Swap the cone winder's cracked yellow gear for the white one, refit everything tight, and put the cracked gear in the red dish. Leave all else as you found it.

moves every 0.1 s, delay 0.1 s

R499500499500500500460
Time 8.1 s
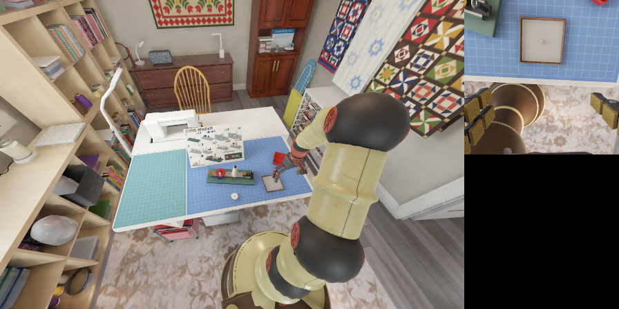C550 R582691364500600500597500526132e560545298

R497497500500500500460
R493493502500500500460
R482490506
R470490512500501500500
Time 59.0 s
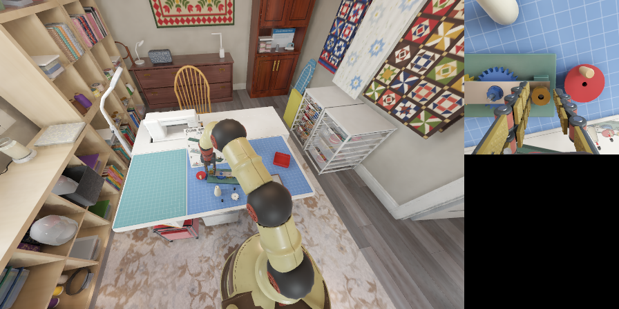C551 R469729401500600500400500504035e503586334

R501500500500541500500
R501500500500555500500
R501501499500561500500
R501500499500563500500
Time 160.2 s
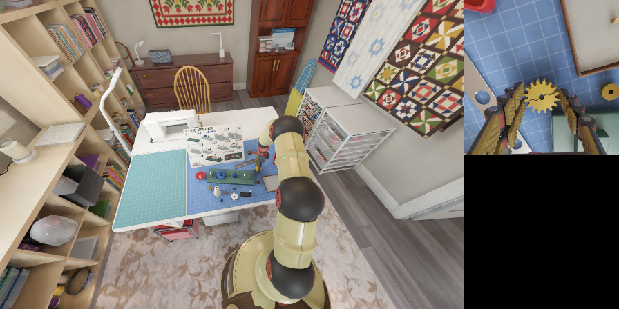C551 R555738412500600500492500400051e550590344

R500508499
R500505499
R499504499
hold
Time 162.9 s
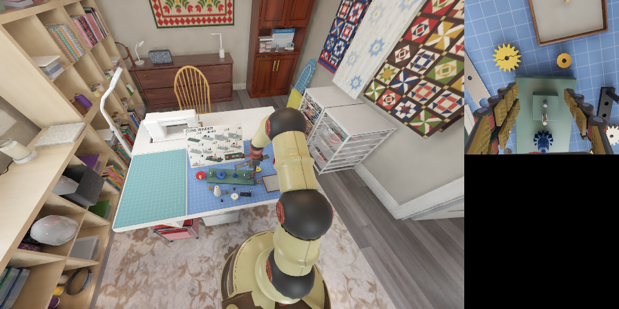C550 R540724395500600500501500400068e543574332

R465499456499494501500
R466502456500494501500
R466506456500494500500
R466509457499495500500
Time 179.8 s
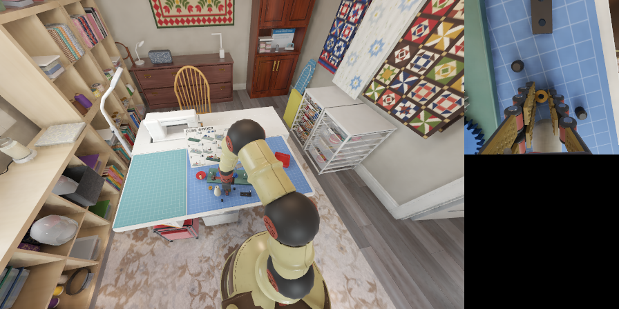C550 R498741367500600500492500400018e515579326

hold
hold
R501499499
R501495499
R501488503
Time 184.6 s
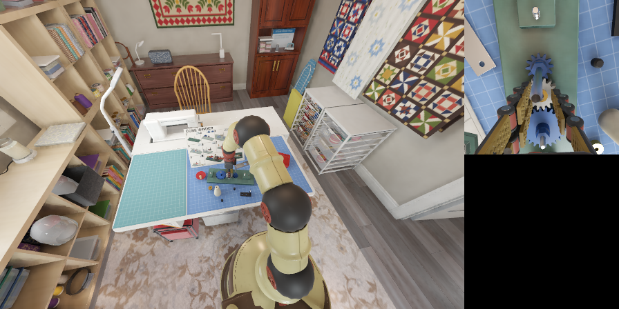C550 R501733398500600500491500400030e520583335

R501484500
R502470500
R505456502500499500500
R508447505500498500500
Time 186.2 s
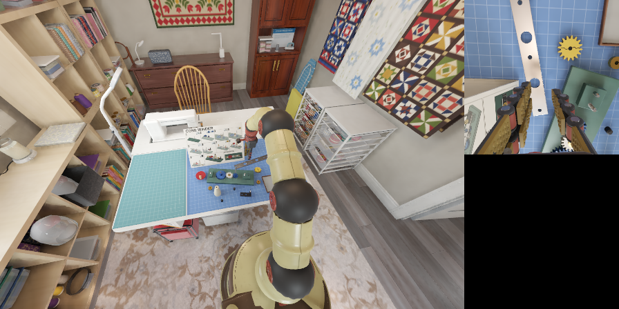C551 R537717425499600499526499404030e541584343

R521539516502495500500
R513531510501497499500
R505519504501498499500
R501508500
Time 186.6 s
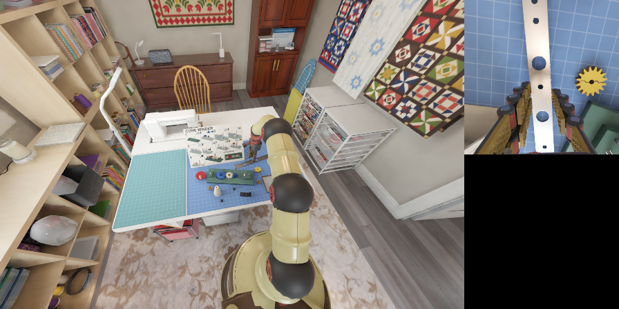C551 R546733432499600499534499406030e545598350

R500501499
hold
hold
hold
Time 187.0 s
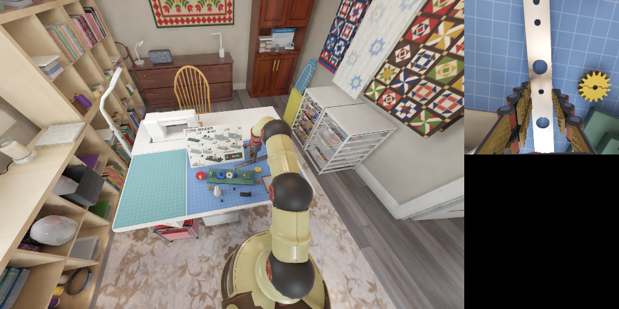C551 R546735432500600500535500406030e546599351

hold
R498500499
hold
hold
hold
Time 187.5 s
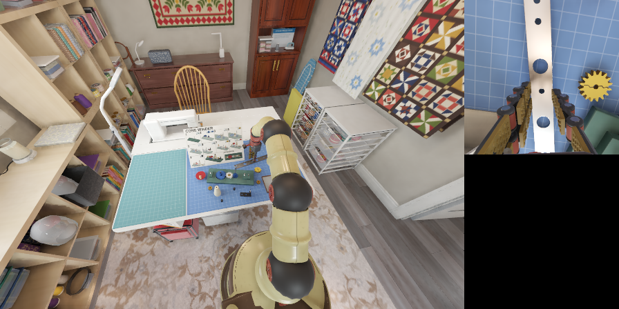C551 R546735432500600500535500406030e545599351

R500502499500500500524
R499505499
R499507499
R499507499
R500506499
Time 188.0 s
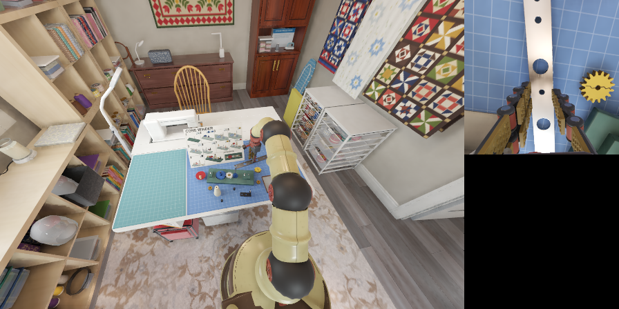C551 R546737433500600500535500406031e545601352

R500507498
R500508498
R500509498
R500506499
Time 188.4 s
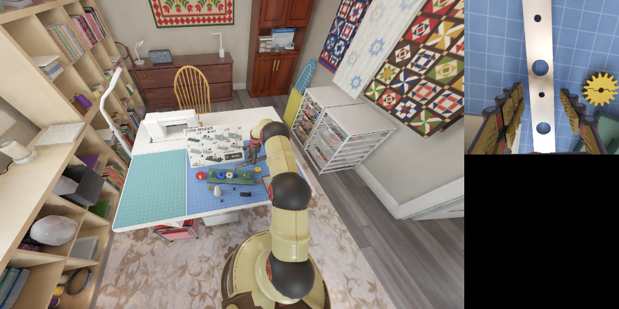C551 R546740432500600500535500406054e545603352

hold
hold
hold
hold
hold
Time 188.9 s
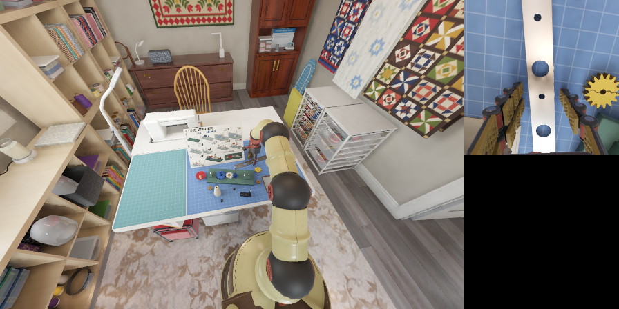C551 R546741432500600500535500406054e545604353

R499501499500500500473
hold
hold
hold
hold
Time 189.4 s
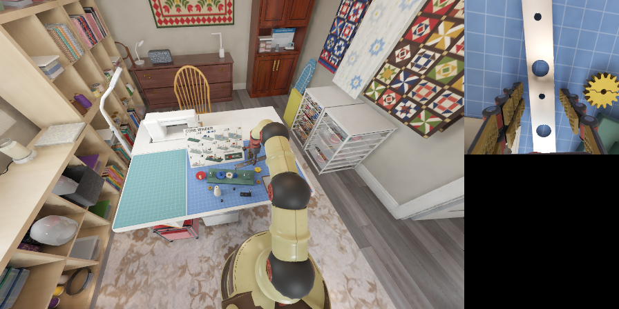C551 R546741432500600500535500406054e545604353

hold
hold
hold
hold
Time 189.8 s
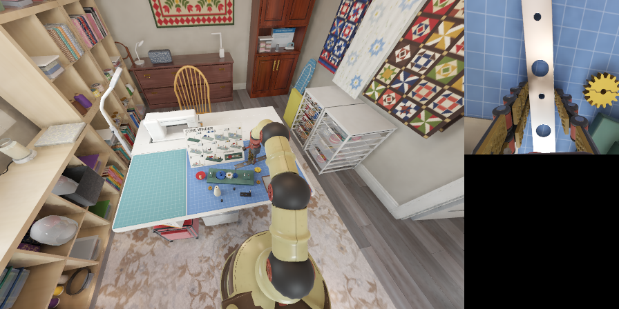C551 R546741432500600500535500406038e545604353

hold
hold
hold
R500498499
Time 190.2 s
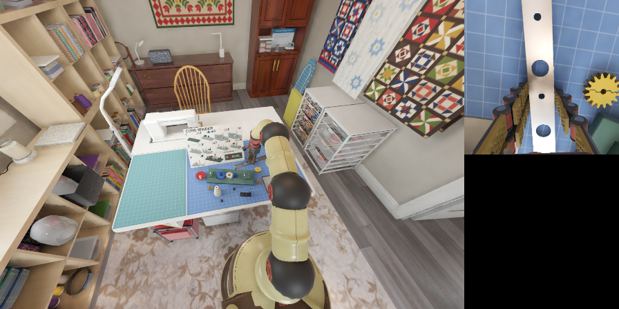C551 R546741432500600500535500406037e545604353

R500495499
R500490499
R500485499
R496477495500501500500
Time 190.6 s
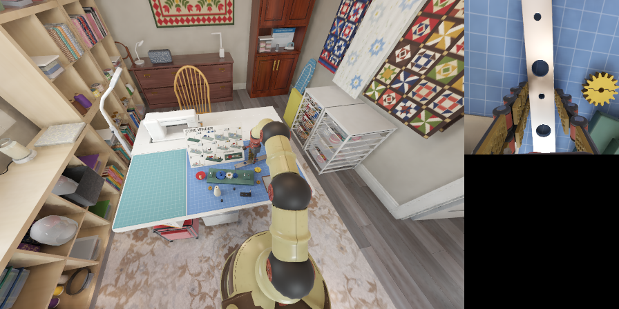C551 R546738432500600500535500406037e545602352

R488469489500503500500
R479463483501506500500
R471461476500508500500
R466462472499509500500
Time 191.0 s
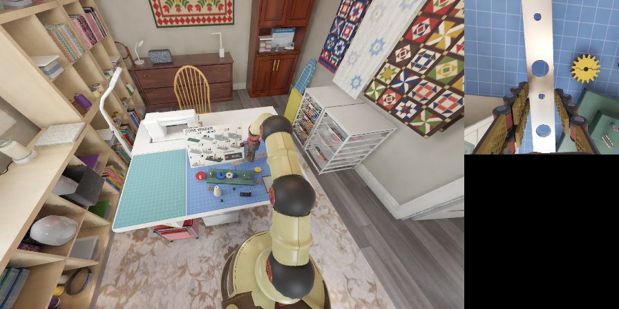C551 R540726428500600501529501404037e543592347

R463464470499510500500
R462468469499511500500
R462469468499511500500
R461471467499511501500
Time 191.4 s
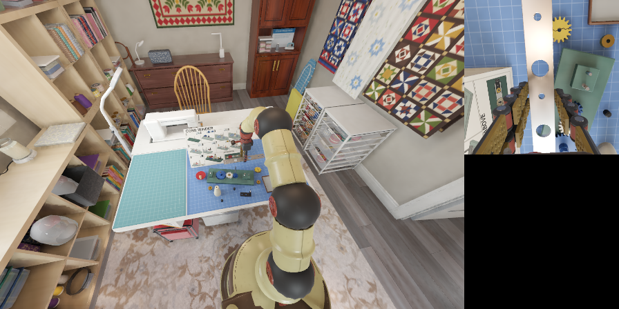C551 R525711416500600501515501401037e536577337

R460473466499511501500
R460479466499511500500
R461487468499511500500
R469498474499509500500
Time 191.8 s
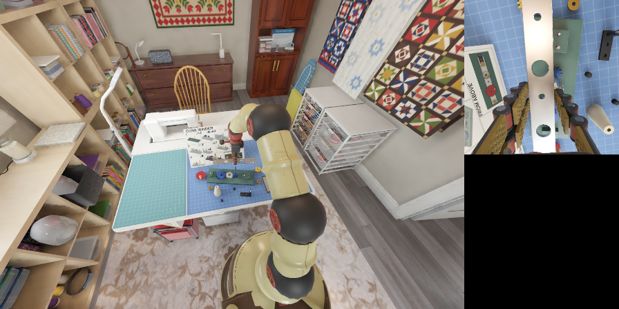C550 R509701404500600501500501400037e529566326

R481508483499506501500
R492512492
R498508497500501501500
hold
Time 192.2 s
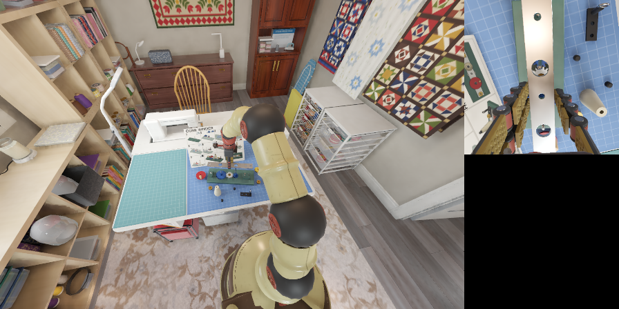C550 R502704398500600500492500400037e525565323

hold
hold
hold
hold
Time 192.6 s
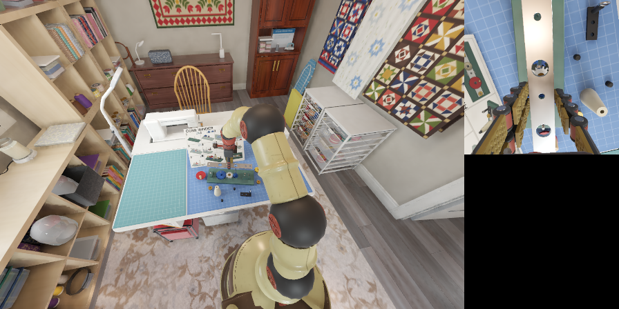C550 R501704398500600500492500400037e524565323

R503500500
hold
hold
hold
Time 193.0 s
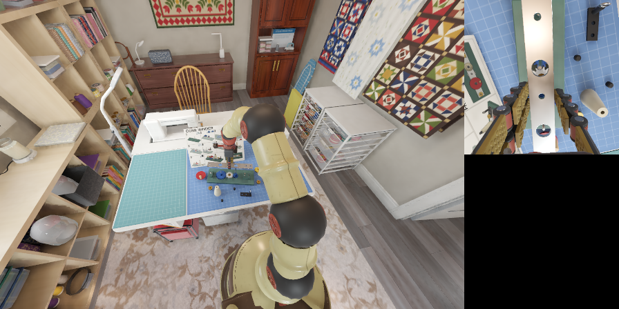C550 R502704398500600500492500400037e525565323

R501508499
R500517499500501500500
R501527499
R501531500
R501532500
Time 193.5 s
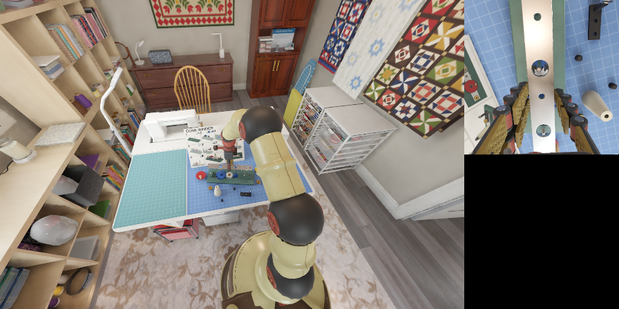C550 R502710398500600500491500400037e524569326

R501529499
R501522499
R501515498
R501507499
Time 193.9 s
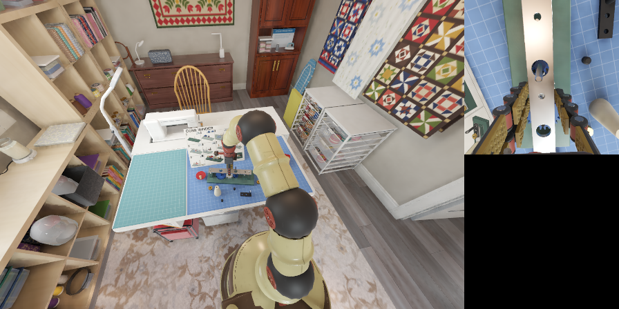C551 R502722397500600500491500400037e522575330

hold
hold
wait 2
R501501500
R501503500
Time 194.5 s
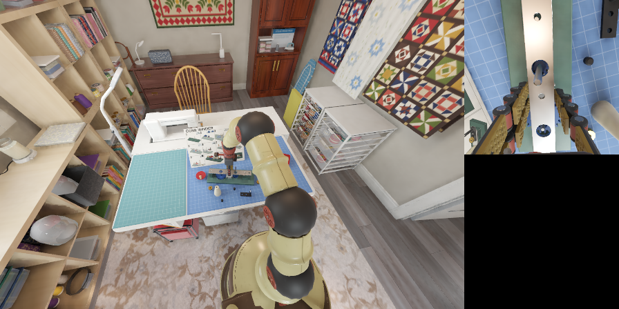C550 R502724398500600500491500400037e522577331

R501504500
R501505500
R501505499
R501505499
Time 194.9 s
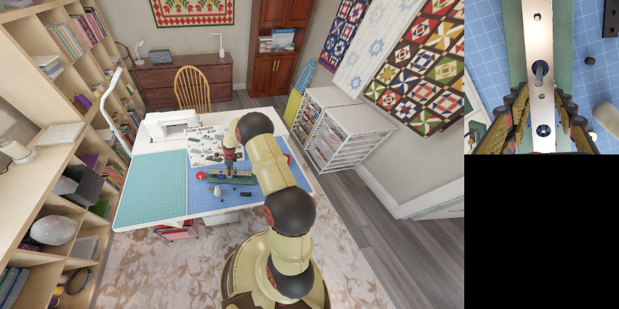C551 R502725398500600500491500400037e522578332

R501505499
R501506499
R501506499
R501505499
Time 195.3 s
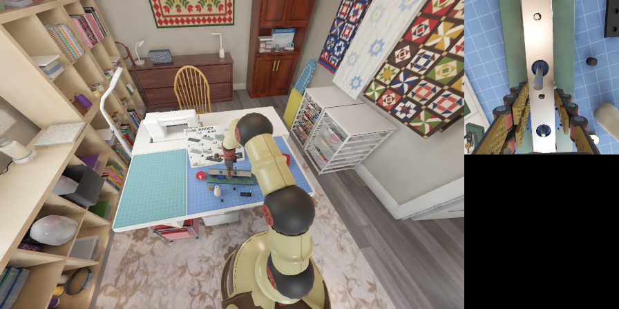C551 R502728398500600500491500400037e521579333

R501506499
R502505499
R501505499
R501505499
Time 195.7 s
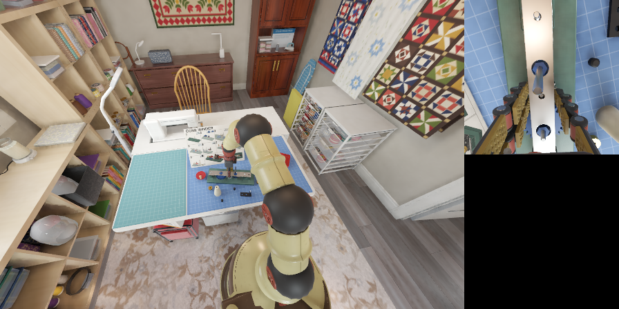C551 R502730398500600500491500400037e521581333

R501504499
R501503499
R501502499
hold
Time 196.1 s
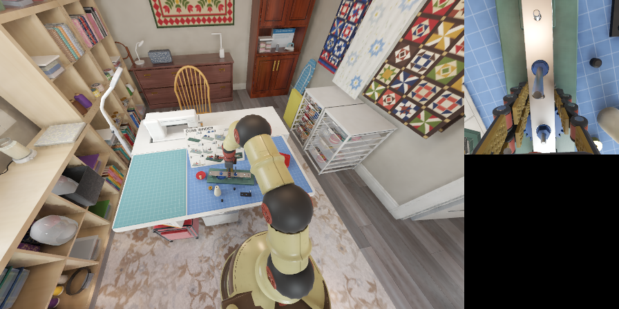C551 R502731398500600500491500400037e521582334

R501502499
hold
hold
R501500499
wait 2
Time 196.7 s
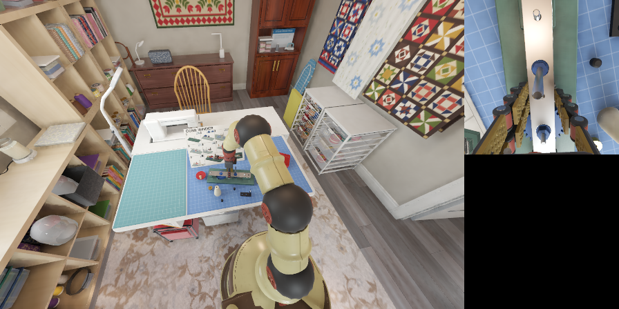C550 R502731398500600500491500400037e521582334

hold
R501501500500500500514
R501501500500500500513
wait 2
R501500499
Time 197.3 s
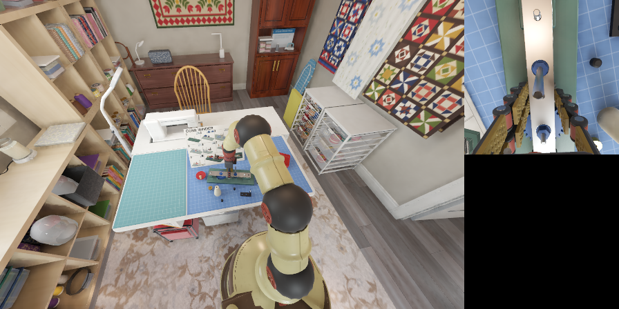C550 R502731398500600500491500400038e521582334

hold
R501500499
hold
R501498499
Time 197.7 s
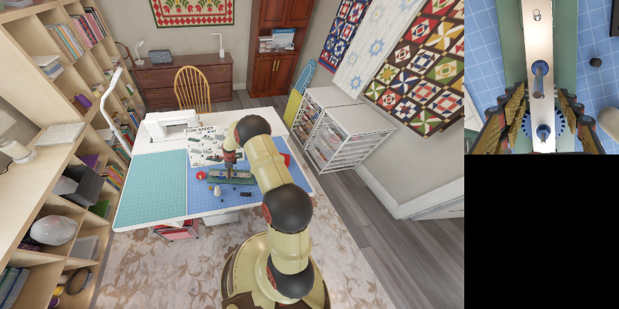C550 R502731398500600500491500400051e521582334

R502492499
R502481499
R502467499
R503455497
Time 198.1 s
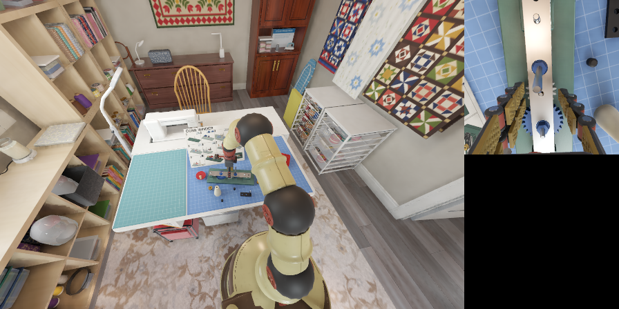C551 R502726397500600500491500400051e522579332

R506448493
R510449488
R516457481
R523472472
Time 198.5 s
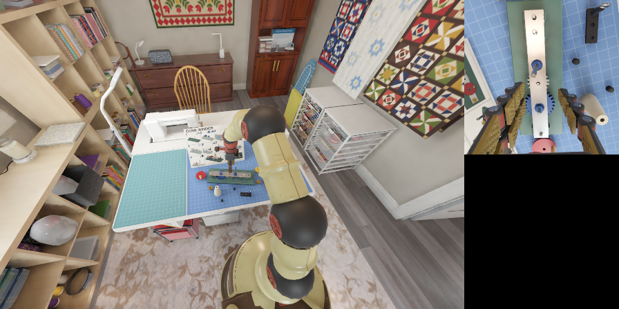C550 R504706394499600501491501400051e525566323

R529494465
R531514461
R529529462
R527537465
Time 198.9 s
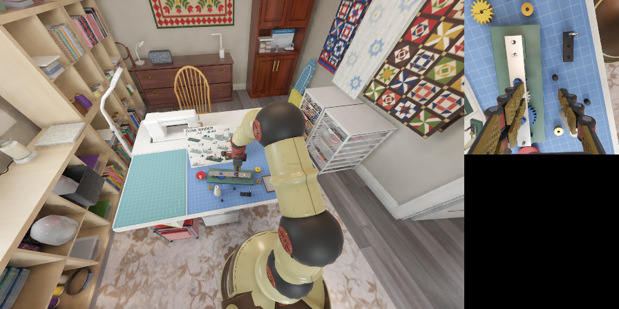C550 R515705381499600501491501400051e531558314

R525542468
R522544472
R519543476500499500500
R515539480
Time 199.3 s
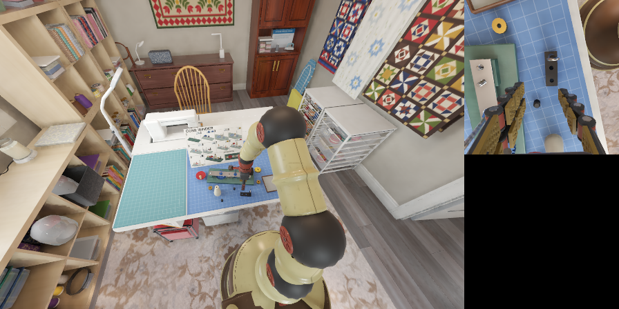C550 R524722368499600500491500400051e534562316

R510530487
R505520493
R502510497
hold
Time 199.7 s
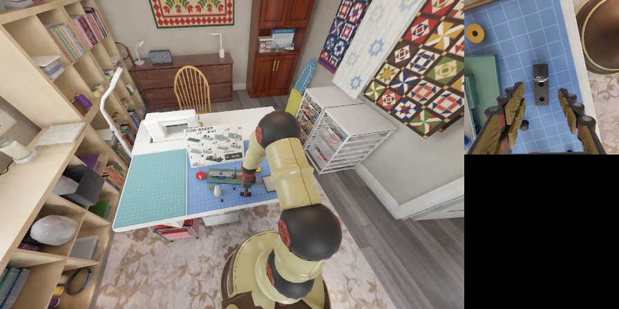C550 R527733364499600500492500400051e534569321

hold
hold
hold
R500505500500500500491
R500509500
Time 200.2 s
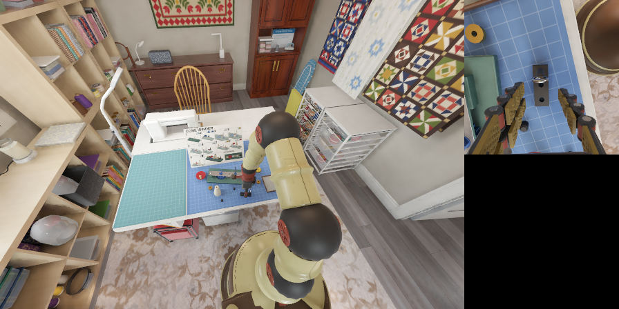C550 R527733364500600500492500400051e534570321

R500514499
R500515500
R501514499
R501511499
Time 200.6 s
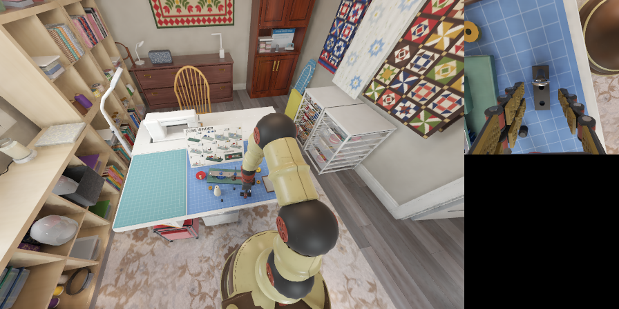C550 R527738364500600500492500400049e534573324

R501506499
hold
hold
R500500499500500500474
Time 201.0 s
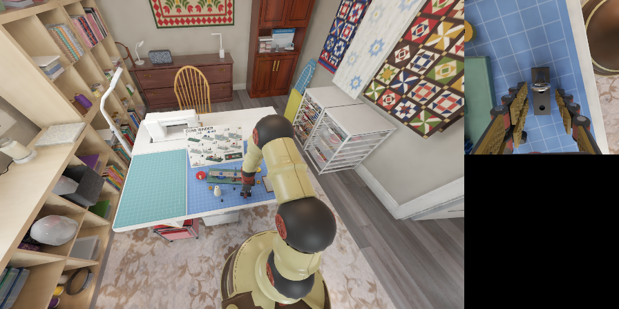C550 R527740364500600500492500400042e533575326

hold
hold
R501501500
hold
hold
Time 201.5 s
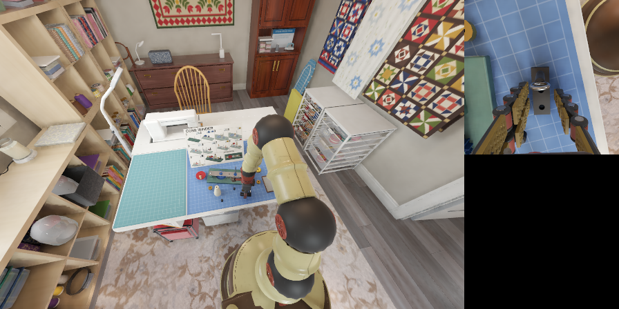C550 R527740364500600500492500400034e533575326

hold
hold
hold
hold
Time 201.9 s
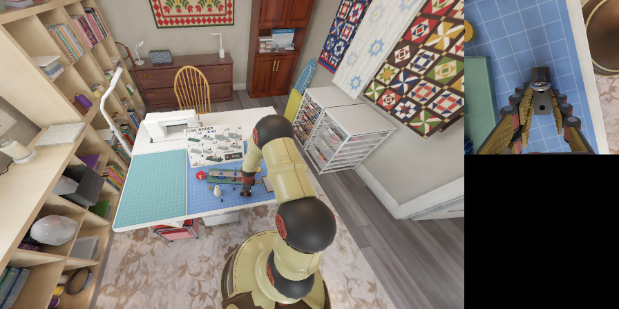C550 R527741364500600500492500400026e533575326

hold
R501497499
R501492500
R502483507
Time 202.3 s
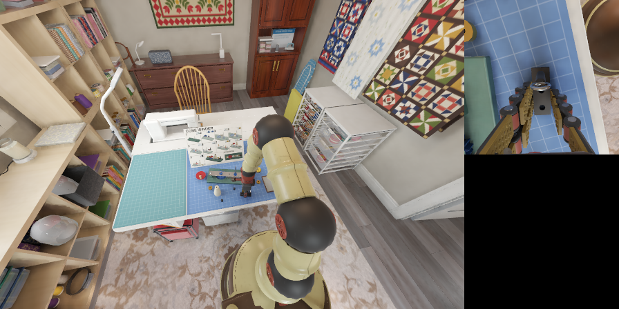C550 R527740364500600500492500400025e534575326

R503476515
R505472526
R507473535
R509475543
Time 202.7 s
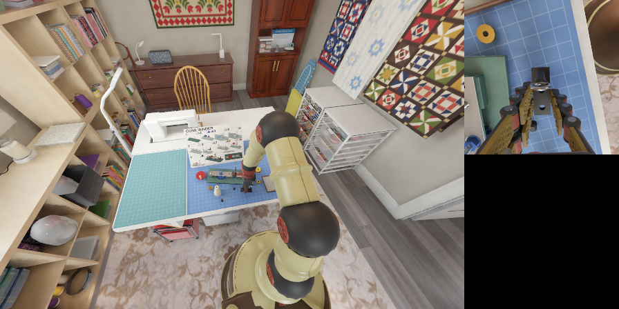C550 R528731370500600500492500400025e535570323

R509479545
R509485543
R508492538501501499500
R506501527
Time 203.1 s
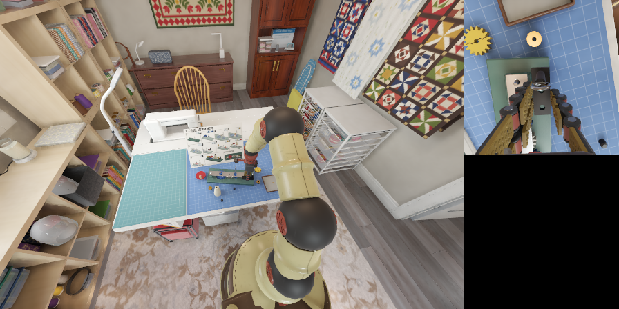C550 R532722387499600499492499400025e538569326

R503506516
R501506505
R501502501
hold
